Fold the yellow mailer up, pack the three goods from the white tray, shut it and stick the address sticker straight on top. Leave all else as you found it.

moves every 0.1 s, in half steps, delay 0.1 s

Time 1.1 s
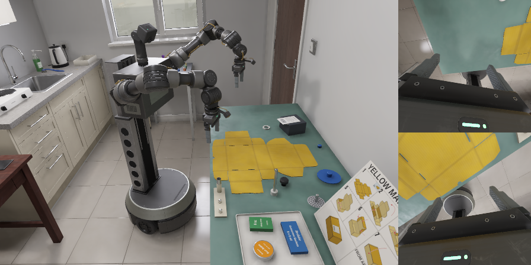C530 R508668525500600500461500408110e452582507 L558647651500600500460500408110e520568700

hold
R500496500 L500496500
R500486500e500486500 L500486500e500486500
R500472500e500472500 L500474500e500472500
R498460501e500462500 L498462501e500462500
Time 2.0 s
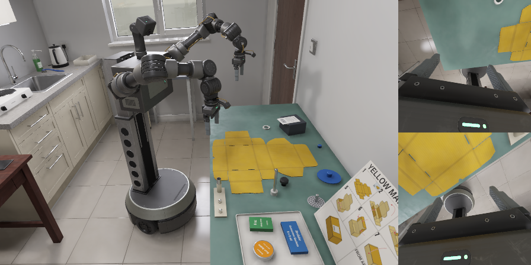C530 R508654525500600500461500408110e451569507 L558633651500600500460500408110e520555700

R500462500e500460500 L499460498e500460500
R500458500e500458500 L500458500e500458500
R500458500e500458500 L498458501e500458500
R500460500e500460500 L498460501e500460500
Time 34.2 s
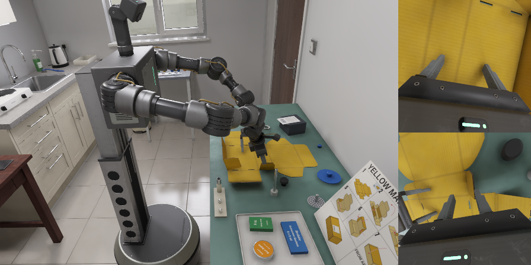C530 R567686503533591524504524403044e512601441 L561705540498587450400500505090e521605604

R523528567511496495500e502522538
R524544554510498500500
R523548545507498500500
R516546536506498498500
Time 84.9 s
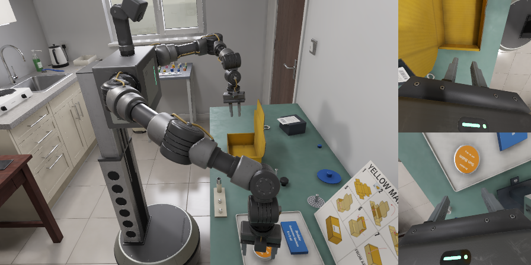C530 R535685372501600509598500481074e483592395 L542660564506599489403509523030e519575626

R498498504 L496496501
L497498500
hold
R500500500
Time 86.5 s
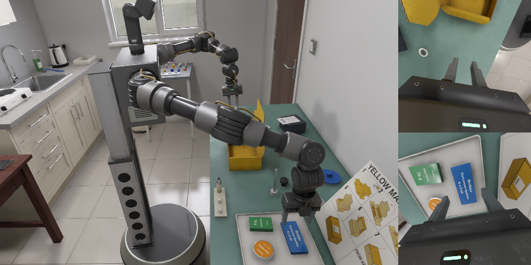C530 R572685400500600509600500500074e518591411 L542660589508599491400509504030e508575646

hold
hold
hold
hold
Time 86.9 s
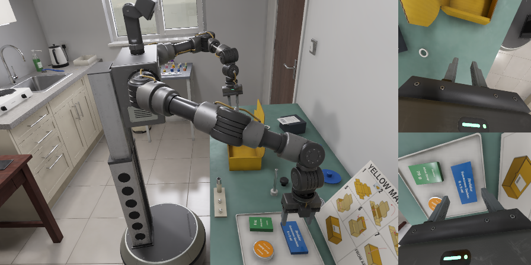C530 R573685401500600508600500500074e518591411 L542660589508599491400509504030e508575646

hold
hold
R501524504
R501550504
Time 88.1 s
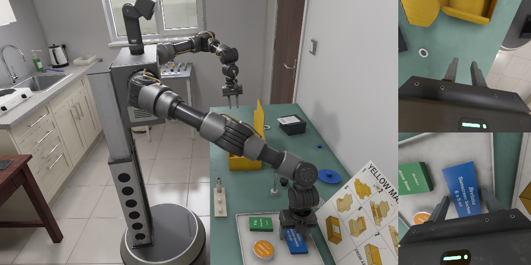C530 R573704401500600509600500500074e522607422 L542660589508599491400509504030e508575646

R500500500
R500500500500500500460
R500500500500500500460
R498500501500500500460
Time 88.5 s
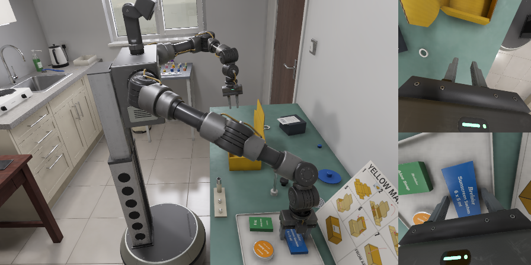C530 R573705401500600509600500500067e522608422 L542660589508599491400509504030e508575646

R497498500500500500460
R499498498500500500490
R500500500500500500490
R501500502500500500490
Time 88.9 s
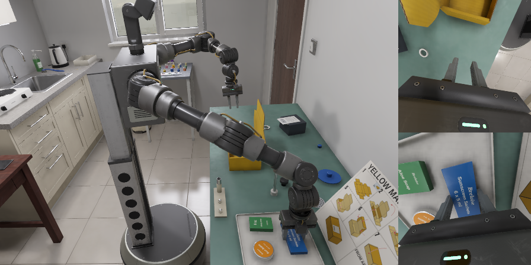C530 R573705401500600509600500500056e522607422 L542660589508599491400509504030e508575646

R501500502500500500490
hold
hold
hold
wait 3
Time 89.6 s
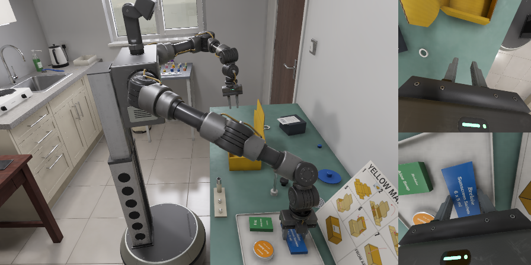C530 R573705401500600509600500500055e522608422 L542660589508599491400509504030e508575646

R499498498
hold
R497498500
hold
hold
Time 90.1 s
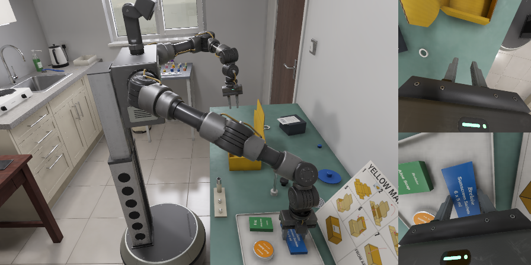C530 R573704401500600509600500500055e521607421 L542660589508599491400509504030e508575646

hold
R500468500
R498436504500502500500
R481414521500508500500
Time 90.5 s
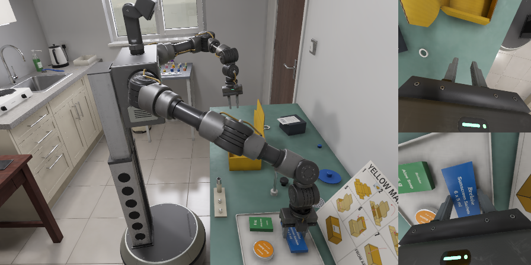C530 R573698401500600509600500499055e520601416 L543660589508599491400509504030e508575646

R464412546500516500500
R447430570500524500500
R434458589501532502500
R428474598501536502500
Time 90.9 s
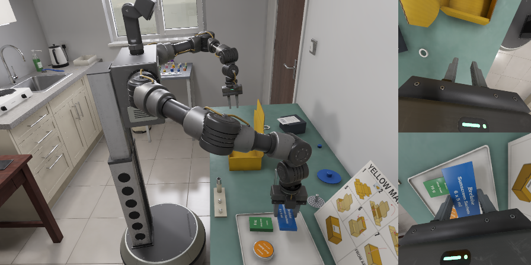C530 R563684415502600507598499482055e506591400 L542660589508599491400509504030e508575646

R424476601501538502500
R423478602501538502500e476490480
R422478600503536500500
R422478600502536503500
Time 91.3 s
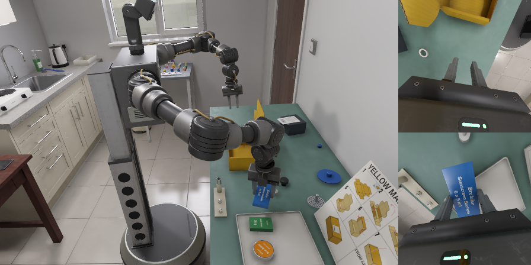C530 R547678437505600507590499456055e501589395 L542660589508599491400509504030e508575646

R426478602502538503500
R436482607501538502500e543490536
R447484614501538502500e569468562
R464490619501536502500e585464584
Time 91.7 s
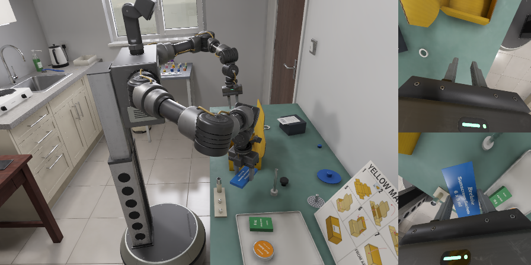C530 R534674459507600506574499433055e509587402 L542660589508599491400509504030e509575646

R482496623501534502500e592470609
R504500625500532503500e590478625 Le500502500
R518504622500530503500e576492630
R526508622501530502500e560502629
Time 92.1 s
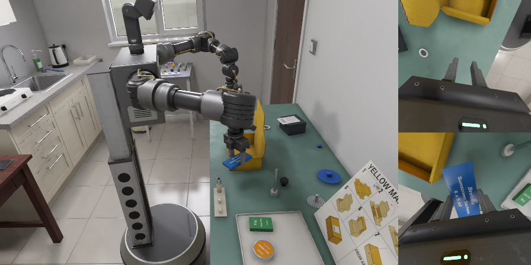C530 R535674486507600504555500417055e528582427 L542660589508599491400509504030e509575646

R528508622502528499500e549506627
R530508621502528499500e538508625
R529506619502528499500
R530506621500528500500
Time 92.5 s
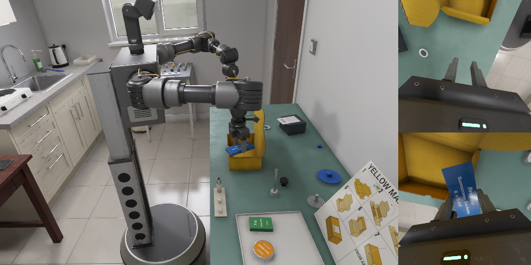C530 R542676512507600503536500407055e538584455 L542660589508599491400509504030e509575646

R528514615499528498500
R525546593500532497500
R518578563502534499500e491582566
R510602532502530499500e485598538
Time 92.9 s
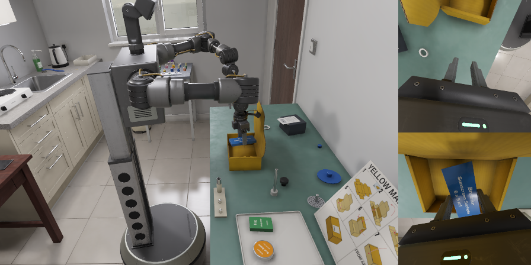C530 R547682532508600501516499401055e539589473 L542660589508599491400509504030e509575646

R505606507500524497500e482590520
R502588496500518497500e482576506
R500562497502510499500
R500532497
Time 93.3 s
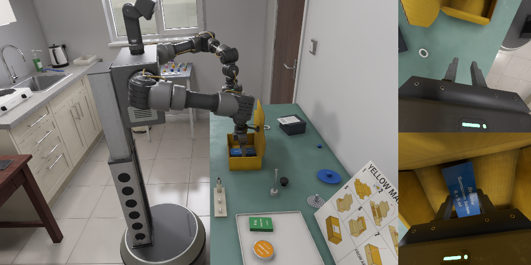C530 R548703534508600500499500400055e535610480 L542660589508599491400509504030e508575646

hold
hold
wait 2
R499502498500500500510
hold
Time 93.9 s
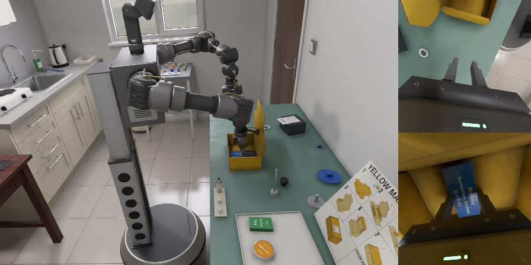C530 R548705534509600500499500400055e534611480 L542660589508599491400509504030e508575646

hold
hold
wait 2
R500500500
hold
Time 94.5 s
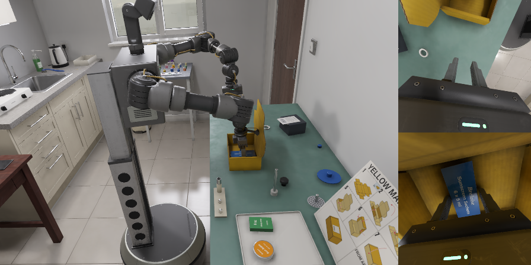C530 R548705534509600500499500400065e534611480 L542660589508599491400509504030e508575646

R500476500500498500500
R499438498500490500500
R498404494500482500500e519432482
R497386485500474500500e521402475
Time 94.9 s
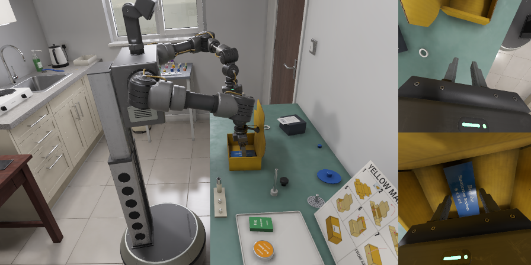C530 R548696534509600501504500400065e537603477 L542660589508599491400509504030e508575646

R493398459502460499500e518402446
R486434419503442498500
R483468387503432498500
R482486372505428497500
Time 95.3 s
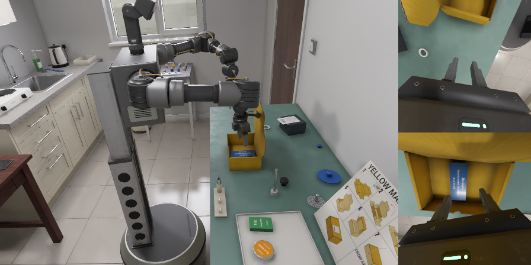C530 R545678522510599505538501407065e538588457 L542660589508599491400509504030e508575646

R481492371505426497500
R478492373505426497500
R478492376505428497500
R479494375505430497500
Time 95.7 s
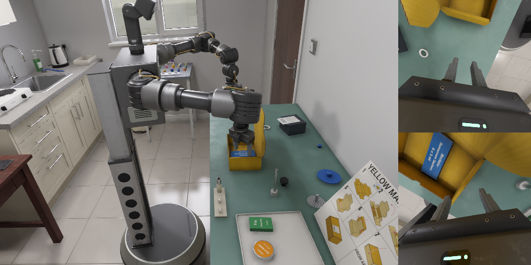C530 R541676494508599514581502441065e527587424 L542660589508599491400509504030e508575646

R486500374505436497500
R494504371503446498500
R501510374502460499500
R509516375502474499500
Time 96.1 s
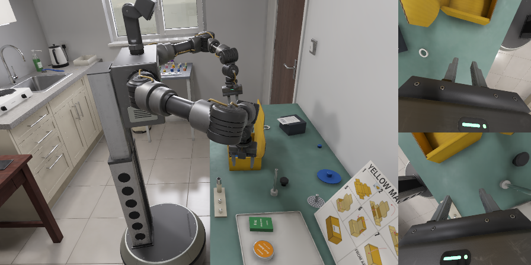C530 R538676467503598520598501481065e508587401 L542660589508599491400509504030e508575646

R516522375500484497500e432498443
R524526375e445500458
R527526380e463502472
R526528378498502501500
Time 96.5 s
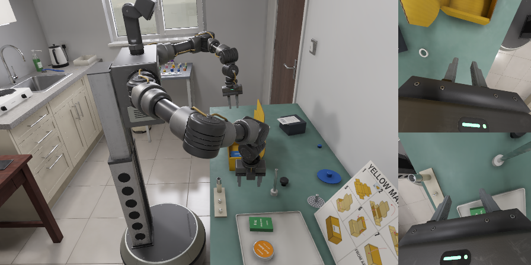C530 R541681440502598521600500491065e496587391 L542660589508599491400509504030e508575646

R526526388
R521522409
R515512438
R505504472
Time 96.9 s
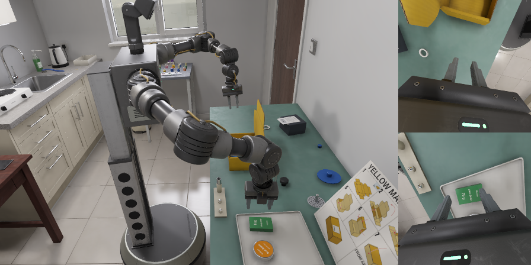C530 R546686417501598521599501490065e493588390 L542660589508599491400509504030e509575646

hold
hold
hold
hold
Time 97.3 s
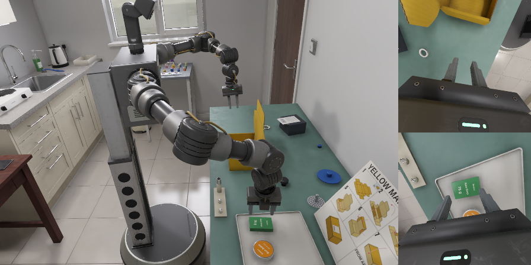C530 R546687416502598520599500490065e493588389 L542660589508599491400509504030e509575646

R500500500500502500536
hold
hold
hold
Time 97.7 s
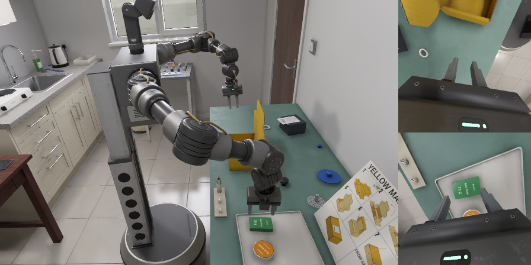C530 R546687416502598520599500489085e492588389 L542660589508599491400509504030e509575646

hold
hold
R501504502
R501522502
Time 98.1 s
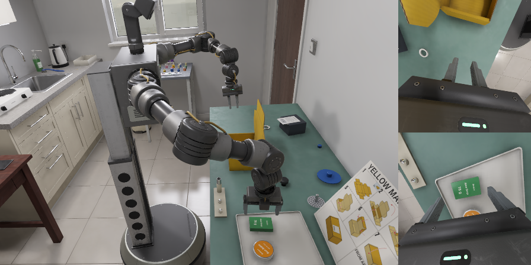C530 R546687416502598520599500489101e493589389 L542660589508599491400509504030e509575646

R502542503
R502554503
R502558503
R501556502
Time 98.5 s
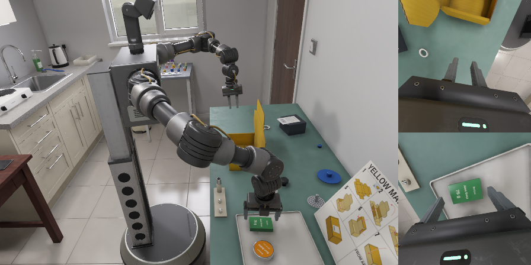C530 R547698416502598520599501489101e496594392 L542660589508599491400509504030e509575646

R498548501
R498526501
R500508500
hold
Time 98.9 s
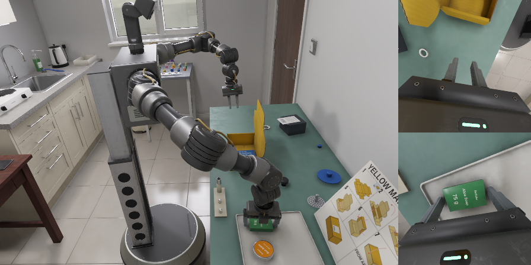C530 R547704416502598520599501489101e498597394 L542660589508599491400509504030e509575646

hold
R500498500500500500460
R500498500500500500460
R500500500500500500460
R498500501500500500460
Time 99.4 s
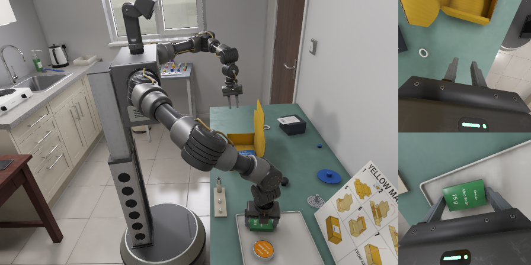C530 R547704416502598520599501489085e498597394 L542660589508599491400509504030e509575646

R498500501500500500490
R500500500500500500490
R500500500500500500490
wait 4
R500468500e494476492
R499436506
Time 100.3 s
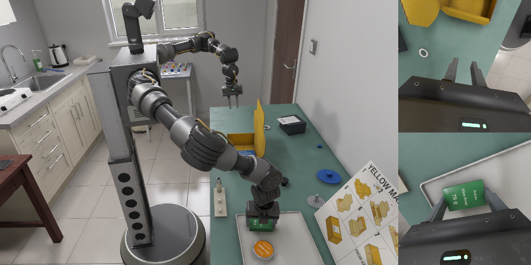C530 R546704416502598520599501489084e497595393 L542660589508599491400509504030e509575646

R493414525
R486408549
R481426580500498500500
R478452607
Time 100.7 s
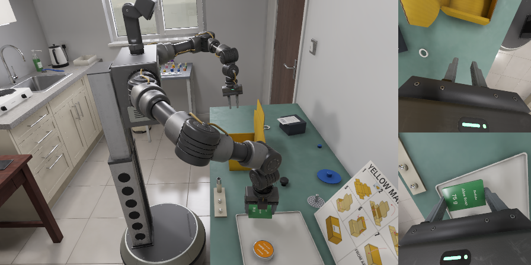C530 R545686424503598520599500489084e493588390 L542660589508599491400509504030e509575646

R476466618e531490520
R474470619501498502500e543490529
R474472619e547492535
R477474622e558498547
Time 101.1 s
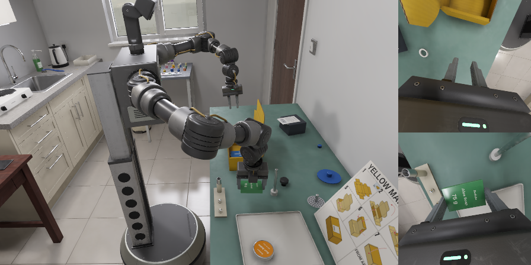C530 R540679449502598520600500490084e502586395 L542660589508599491400509504030e508575646

R486478621500498500500e569498562
R491484622e576494576
R500492623
R505496624503498500500
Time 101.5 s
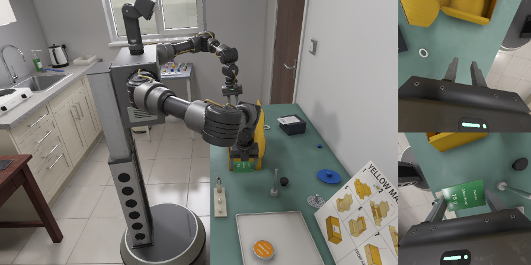C530 R538675475502598520600500491084e518586411 L542660589508599491400509504030e508576646

R510500623
R511502622500498500500
R514504623e555504618
R514504623500498500500e544506616
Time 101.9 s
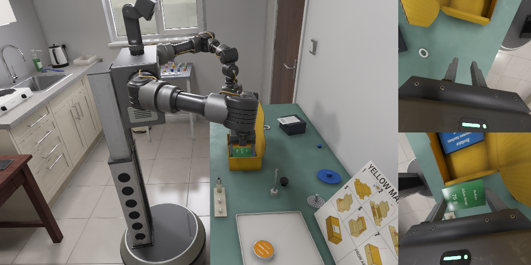C530 R541675502501598520600500492084e532587435 L542660589508599491400509504030e508575646

R514504623e535506618
R512504624502498499500e526508619
R514504623e517506616
R513510618
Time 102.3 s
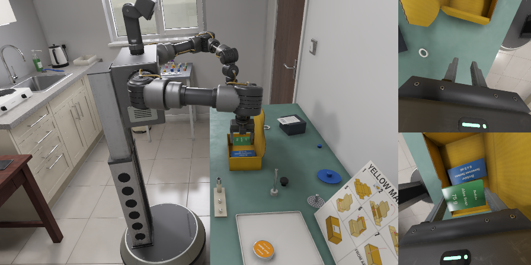C530 R544676529501598521600501494084e538589461 L542660589508599491400509504030e509575646

R511544598
R507580571
R505600541
R501602519
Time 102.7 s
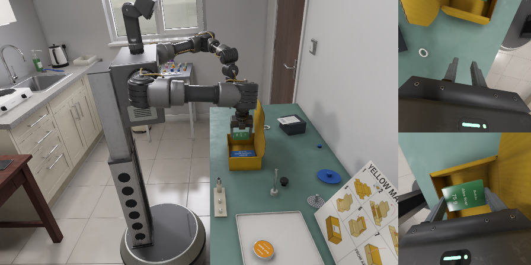C530 R546685547500598520600501494084e538596476 L542660589508599491400509504030e509575646

R501584504e488552521
R500560497
R500532497
hold
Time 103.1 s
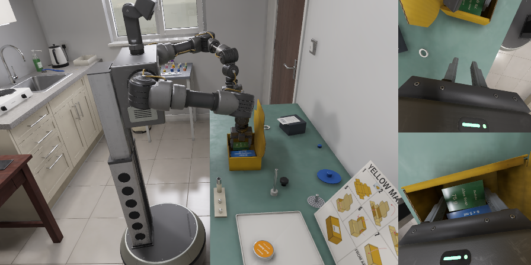C530 R547704550501598521600501494084e535608482 L542660589508599491400509504030e508575646

hold
R500500497500498500510
hold
hold
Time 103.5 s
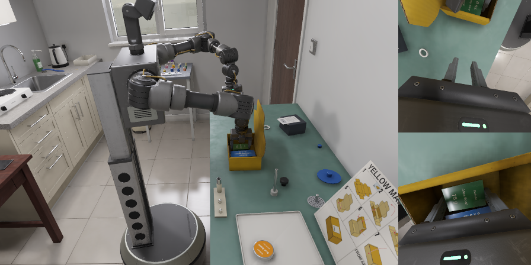C530 R547705550501598521600500495084e535608482 L542660589508599491400509504030e508575646

hold
hold
hold
R499492498
